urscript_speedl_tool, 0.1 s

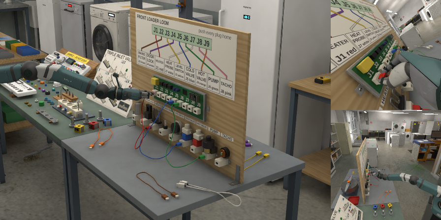R -78 738 2358, 82 15 55, 55 0 -83, 4, tips 13 33 124, 16 59 125, 6 45 62. Base. Camera 995, 0 33 94, 100 1 0

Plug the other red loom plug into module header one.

speedl(in_tool([0.001, -0.005, 0.005, 0.00, 0.00, 0.00]), a=5)
rq_move(255)
set_thumb([0.000, 0.000, 0.000])
set_index([0.000, 0.000, 0.000])
set_middle([0.000, 0.000, 0.000])
set_base([0.000, 0.000, 0.00])
